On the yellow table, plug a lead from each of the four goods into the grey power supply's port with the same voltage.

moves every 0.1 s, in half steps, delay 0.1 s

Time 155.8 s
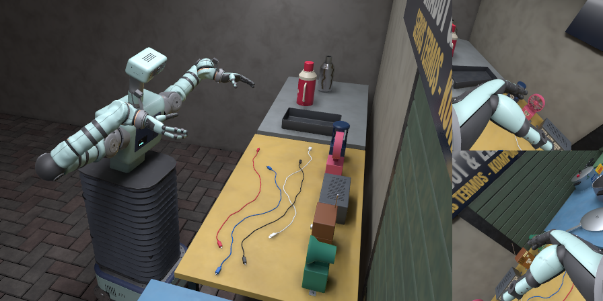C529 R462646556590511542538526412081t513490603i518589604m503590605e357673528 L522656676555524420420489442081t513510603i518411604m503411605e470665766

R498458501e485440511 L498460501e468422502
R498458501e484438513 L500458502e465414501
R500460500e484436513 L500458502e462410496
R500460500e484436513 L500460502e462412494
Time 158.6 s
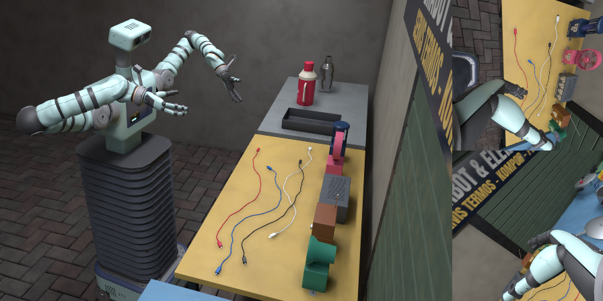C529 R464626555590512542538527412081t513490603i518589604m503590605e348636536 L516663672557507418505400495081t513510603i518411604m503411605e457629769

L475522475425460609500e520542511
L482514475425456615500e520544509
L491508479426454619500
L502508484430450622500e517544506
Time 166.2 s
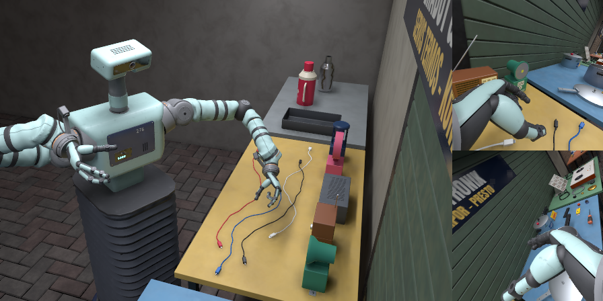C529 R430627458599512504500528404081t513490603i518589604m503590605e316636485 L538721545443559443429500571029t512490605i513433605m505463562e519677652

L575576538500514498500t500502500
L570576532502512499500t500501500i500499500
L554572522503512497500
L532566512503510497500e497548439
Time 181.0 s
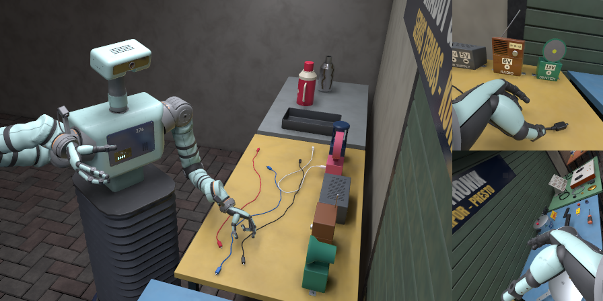C529 R430627458599512504500528404081t513490603i518589604m503590605e316636485 L518746525506561421400500492031t512490604i513431605m506464562e466738626

L500510494
hold
hold
hold
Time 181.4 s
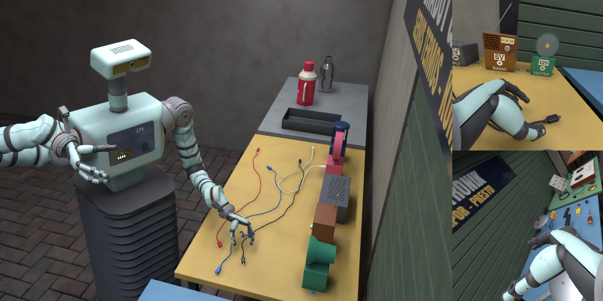C529 R430626458599512504500528404081t513490603i518589604m503590605e316636485 L517749522503561421400500496031t512490604i513431605m506464562e467737625

hold
hold
L501498504
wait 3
L501500496t500494501i500505501
L501504488
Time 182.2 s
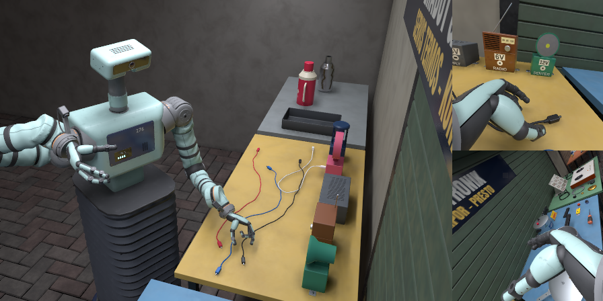C529 R430626458599512504500528404081t513490603i518589604m503590605e316636485 L517749522503561421400500496031t512490604i513431605m506464562e467737625

L500508477498500500500t500495500i500505500
L497512470t500496500i500506500e514500477
L498514468t500496500i500506500e524496477
L499516471t500496500i500505500e517498475
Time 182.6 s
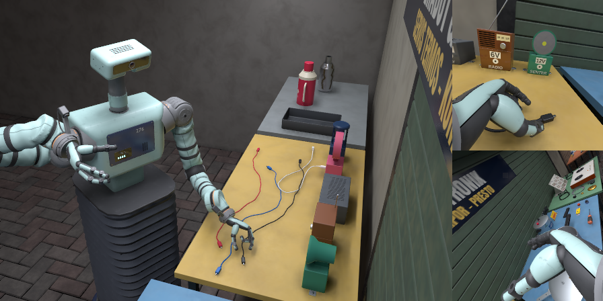C529 R430627458599512504500528404081t513490603i518589604m503590605e316636485 L517751517503561421400500496021t513484605i513437605m506464562e469737621

L500514477t500496500i500506500e505498479
L500512485t500495500i500506500e502500484
L498508491t500495500i500506500e501500490
L499506498t500495500i500506500e500500494
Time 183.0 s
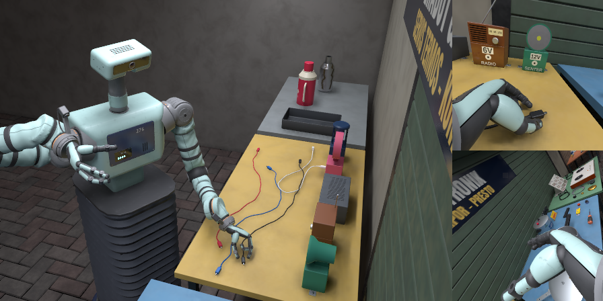C529 R430626458599512504500528404081t513490603i518589604m503590605e316636485 L517755512503561421400500496013t513480605i513444606m506464562e471737617

L500500500t500495500i501506500e501500496
Lt500495500i501506500e500500498
L501498502t500495500i501506500
Lt500496499i500505499
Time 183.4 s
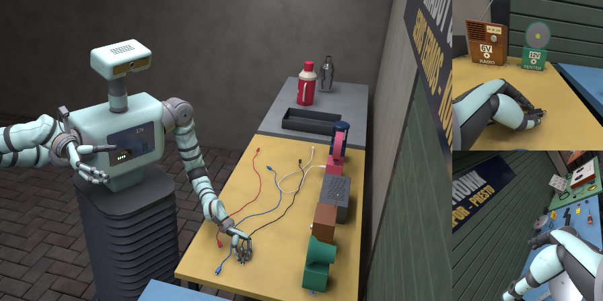C529 R430627458599512504500528404081t513490603i518589604m503590605e316636485 L517756511503561421400500496005t513474605i513451606m506464562e471737616

Lt501489496i502511495m500500498
Lt501482493i503517492m500500497
Lt502480492i504518491
Li503519492m500500497
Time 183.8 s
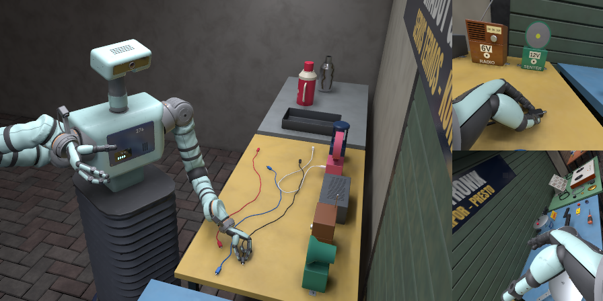C529 R430626458599512504500528404081t513490603i518589604m503590605e316636485 L517756511503561421400500496002t513473604i514453605m506463561e471737616

L500496502500498500500t502481493
L499484504500494500500m500500497e507498498
L502472507500490502500i502520491e515496498
L514458516500478502500e510496492
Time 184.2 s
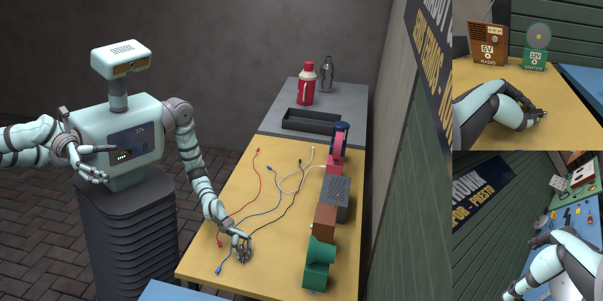C529 R430626458599512504500528404081t513490603i518589604m503590605e316636485 L517755511505561421400500494002t512472604i516453606m506463557e471737616

L528448528500466500500t504482493m500500497e506498485
L542450540500458500500e497500481
L552458548500452500500e481504470
L557466552500450500500e473504462
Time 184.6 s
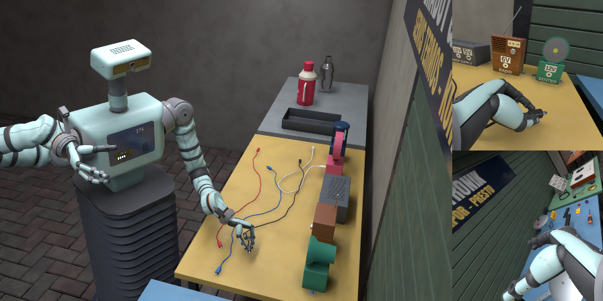C529 R430627458599512504500528404081t513490603i518589604m503590605e316636485 L523745517522561424404499471002t512472604i514453606m506463554e472737613

L558474554502448500500t504481493i503519491m500499499e474500458
L560484555502448499500e482496456
L562492555500448498500e489494456
L565502554500448500500e497492454
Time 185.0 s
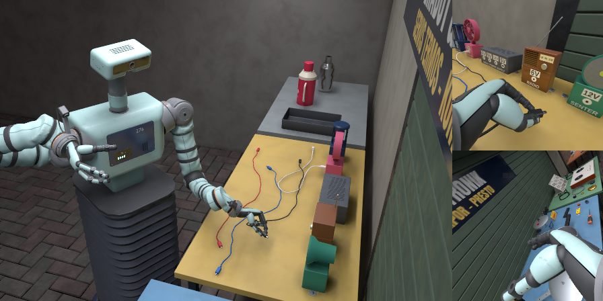C529 R430626458599512504500528404081t513490603i518589604m503590605e316636485 L537740528549561438422499438002t513472604i513453606m506463553e468737605

L566510550502448500500e509486451
L569516538502450500500
L570522524502452500500
L562524508502458500500
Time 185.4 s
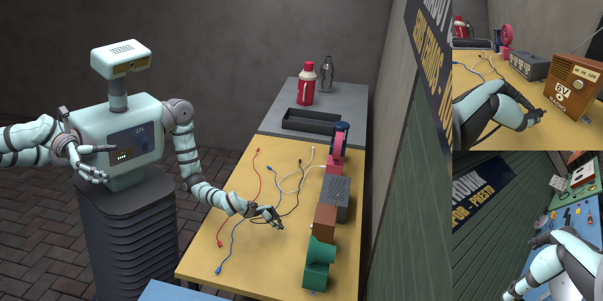C529 R430626458599512504500528404081t513490603i518589604m503590605e316636485 L552742539568562461451499413002t514473604i513453605m506462553e469734594

L552522497500466500500
L538514495500478500500e519464441
L522508495500488500500e500474451
L507504498e497486472
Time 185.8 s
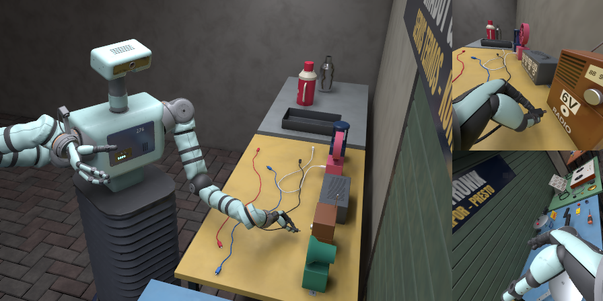C529 R430627458599512504500528404081t513490603i518589604m503590605e316636485 L565747539576562480475500403002t514473604i513453605m506462553e476726580

L502500500500498500500
hold
hold
L511498499500502502500
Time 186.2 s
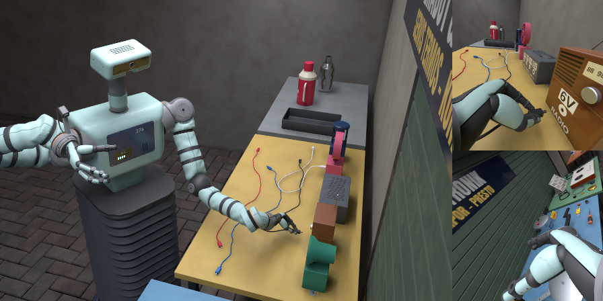C529 R430626458599512504500528404081t513490603i518589604m503590605e316636485 L566748539576562482478500403002t514473604i513453605m506462553e476724577

L520498495
L524498494500502502500
L527496492
L522496495500502500500
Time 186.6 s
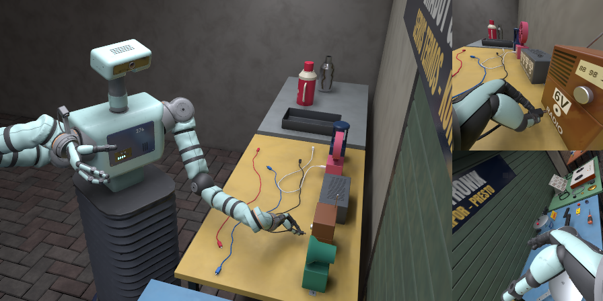C529 R430626458599512504500528404081t513490603i518589604m503590605e316636485 L569748537576563482476500403002t514473604i513453605m506462553e479722575

L515496498
L511498499
L510498501
L508496500
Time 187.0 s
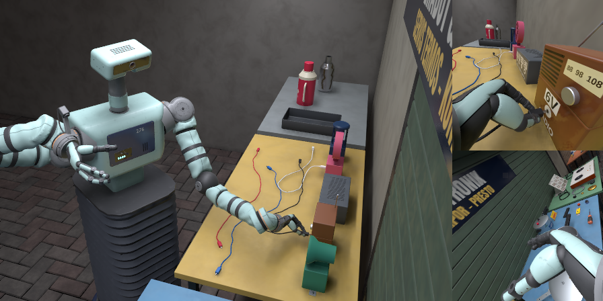C529 R430626458599512504500528404081t513490603i518589604m503590605e316636485 L573748536575563481476500403002t514473604i513453605m506462553e483719574

L506496500e502492490
L506498500e501492488
L507498498e502492490
Le503492495
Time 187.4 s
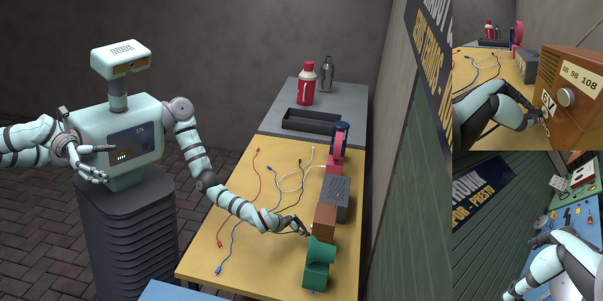C529 R429626458599512504500528404081t513490603i518589604m503590605e316636485 L574748535575563481476500403002t513472604i513453605m506462553e483718573

L504500499
hold
hold
L508500500t503478491i504523489
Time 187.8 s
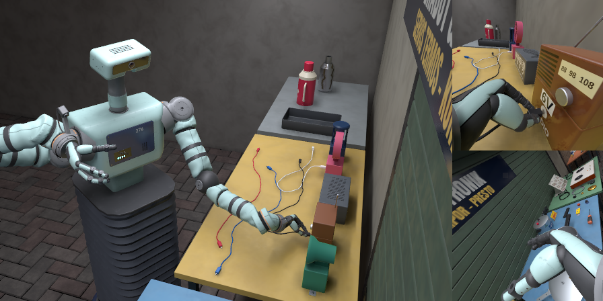C529 R429626458599512504500528404081t513490603i518589604m503590605e316636485 L575748535575563481476500403002t513472604i513453605m506462553e484717572

L510500501t505468484i507531481
L513500497t505467483i507533480
L516502494t506467483i507533479e506484485
L517500492e503480480
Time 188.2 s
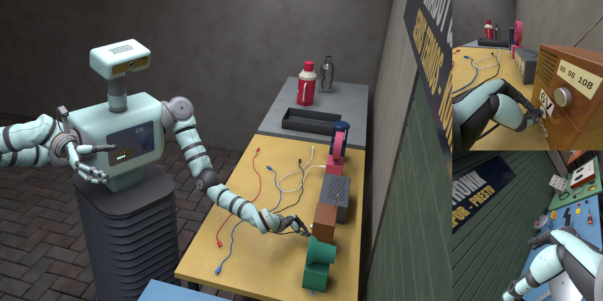C529 R429626458599512504500528404081t513490603i518589604m503590605e316636485 L575748535575563481476500403001t512471604i513453605m506462553e485716572

L513502491e506482483
L513502491e509484490
hold
hold
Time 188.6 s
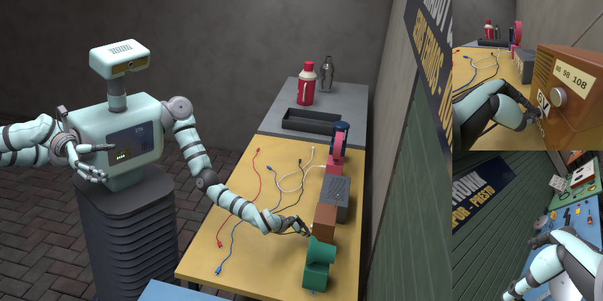C529 R429626458599512504501527404081t513490603i518589604m503590605e316636486 L576748534575563482476500403000t510470603i513451606m506462553e484714569

L508502500t506471485i507533480
L501500504t505475488i506530484
L499500506t505477490i505527486e495512511
L496500507t504479491i505525488e498512514
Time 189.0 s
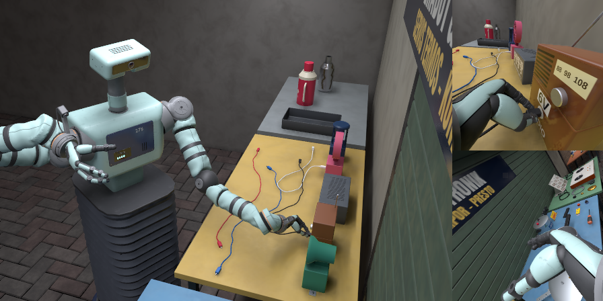C529 R429626458599512504500528404081t513490603i518589604m503590605e316636486 L576748535575563481476500403001t511470604i513451606m506462553e483715569

Lt503480492i504524489
L499498506t503480492i504523489
Lt503480492i504521490
Lt502480492i503520491
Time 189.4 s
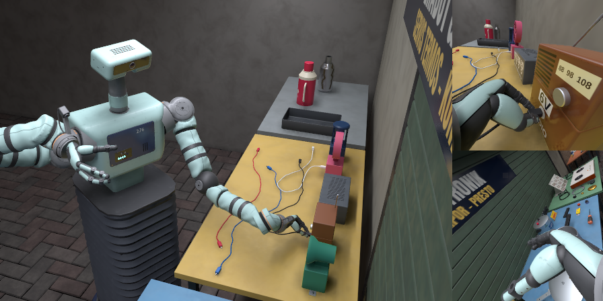C529 R430626458599512504500528404081t513490603i518589604m503590605e316636485 L576748535575563481476500403002t512472604i514452606m506462553e483717571

Lt501485495i502515494
Lt501495499i501505499
L499496504t500501500i500499500
L499494504i500499500e507502506
L499494504t500501500i500498500e508502508
L494488507t500501500i500498500e500506508
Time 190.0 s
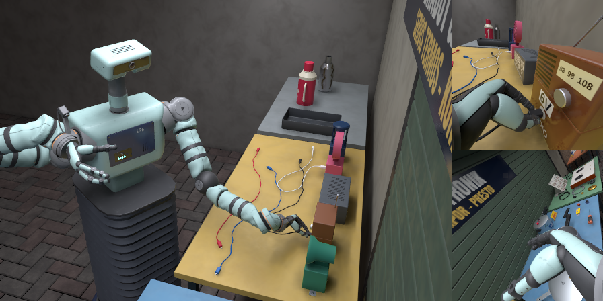C529 R430626458599512504500528404081t513490603i518589604m503590605e316636485 L576748535575563481476500403005t512474605i513451606m506462553e483717571

L485482509500502500500t501504499i500494499m500500501e488514514
L467466514500506500500t501510499i500489499m500500503e475528525
L451450521500510500500t501515500i500485500m500501503e465540539
L437440527498516500500t500513500i499485500m500501506e463548557
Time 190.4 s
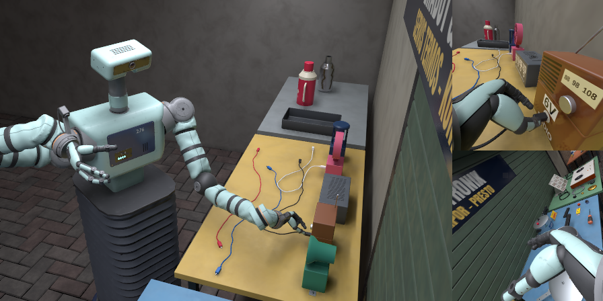C529 R430626458599512504500528404081t513490603i518589604m503590605e316636485 L572744537575563479473500404012t512479604i513445605m506462554e480721575

L426440531498522500500i499491500m500501506e468548570
L422444532500526500500t500503500e474542576
L422450530502528500500m499500503e471534567
L433460526502524500500e467524549
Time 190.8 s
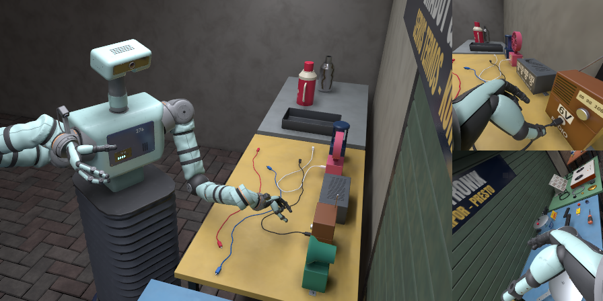C529 R430626458599512504501528404081t513490603i518589604m503590605e316636485 L556731542571563467458499409031t512491604i512431605m506464561e472731590

L449468522500518500500e473516534
L465478516500512500500
L479486509500508500500
L492492506
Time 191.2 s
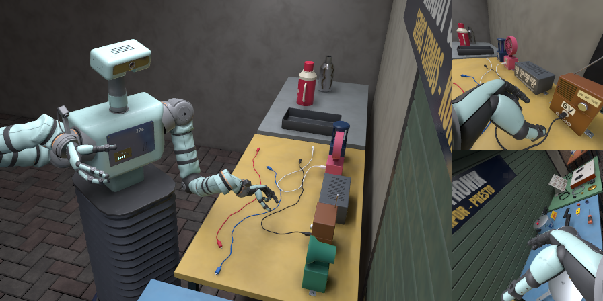C529 R430627458599512504500528404081t513490603i518589604m503590605e316636485 L543724546565563457445499416031t513491604i512431605m505464562e466736598

L499496504
hold
hold
B502497500
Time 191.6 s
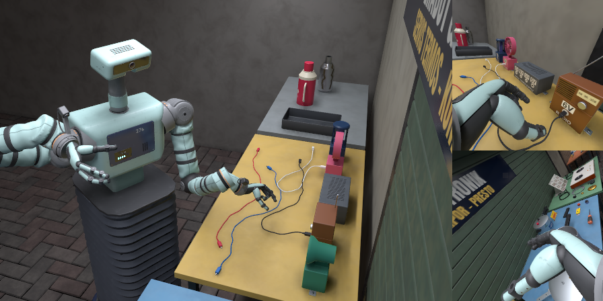C529 R430626458599512504500528404081t513490603i518589604m503590605e316636485 L542723547564563456444499417031t513491604i512431605m505464562e466736599

B507489500
B514478500
B520467500
B526458500
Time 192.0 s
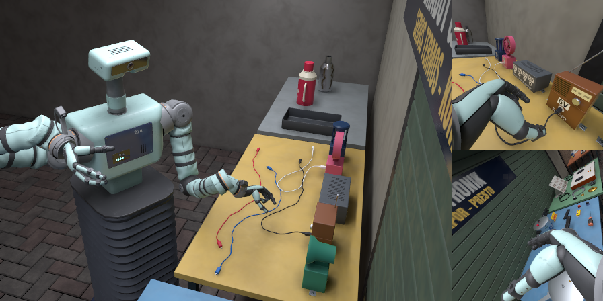C529 R428626453599512504500527404081t513490603i518589604m503590605e315636480 L541724541564563456444499417031t513491604i512431605m505464562e464736593

B530452500
B531449500
B530450500
B529454500
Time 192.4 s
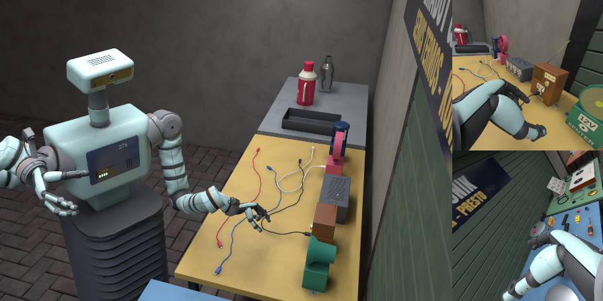C529 R420627425599512504500528404081t513490603i518589604m503590605e308636457 L533724514564563456444500417031t513491604i512431605m505464562e457736570

B525460500
B520468500
B513479500
B506490500
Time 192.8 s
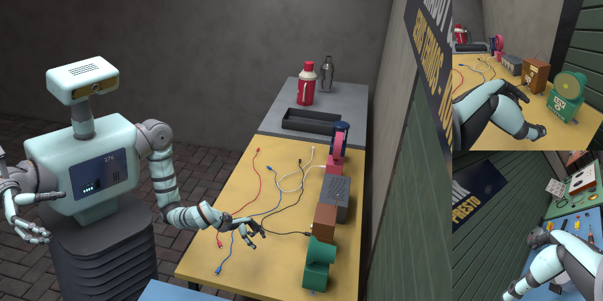C529 R414627406599512504501528404081t513490603i518589604m503590605e302635436 L527723495564563456444500417031t513491604i512431605m505464562e451736550

hold
hold
hold
hold
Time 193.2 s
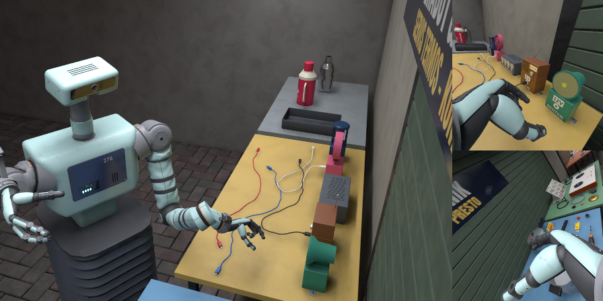C529 R414626407599512504500527404081t513490603i518589604m503590605e301635434 L527723496564563456444499417031t513491604i512431605m505464562e450736547

hold
hold
hold
hold
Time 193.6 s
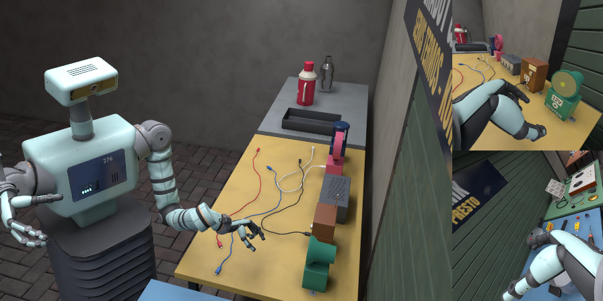C529 R414627405599512504500528404081t513490603i518589604m503590605e301636433 L527723494564563456444500417031t513491604i512431605m505464562e450736547

hold
L496502507500506500500
L491506510500514500500
L483512516500526500500
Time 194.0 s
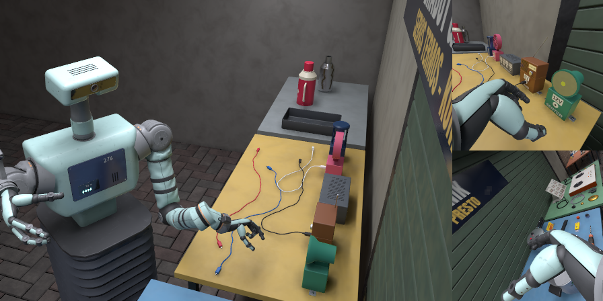C529 R414626406599512504500528404081t513490603i518589604m503590605e301636433 L526724496563563454441500419031t513491604i512431605m505464562e450736548

L477518525500538500500e505512594
L472522530498546500500e518502624
L469524531498550500500e523490638
L469526533500552500500e522474640
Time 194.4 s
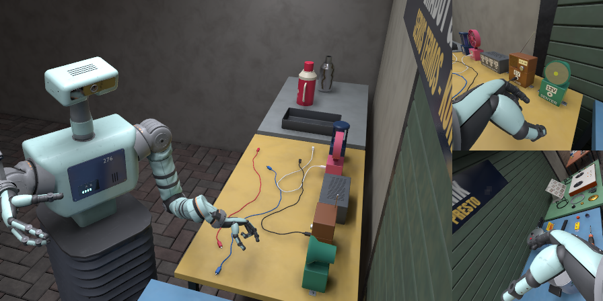C529 R414626406599512504501528404081t513490603i518589604m503590605e301636433 L520729500547562437420500440031t513491604i512431605m505464562e451738568

L469528531500552500500e526458639
L468526529500552502500e534442635
L468526529500554502500e538428625
L468526527498554500500e540416609
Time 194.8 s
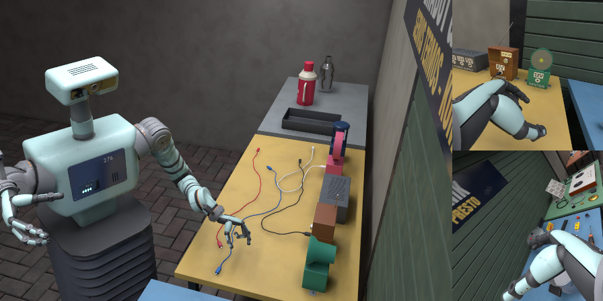C529 R414627406599512504500528404081t513490603i518589604m503590605e301636434 L512735506519563425403500476031t513491604i512431605m505464562e457729598

L469528525498552500500e545410590
L472530522500552502500
L474532514500552502500
L480530505500544500500
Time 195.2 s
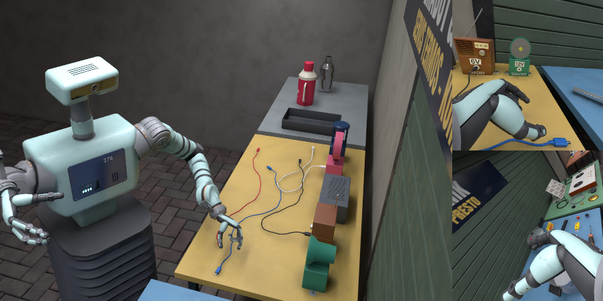C529 R414626406599512504500527404081t513490603i518589604m503590605e301636433 L504742510488563423401500515031t513491604i512431605m505464562e466711618

L488528499500534500500
L493522496500524500500
L497514495500516500500
L499504498
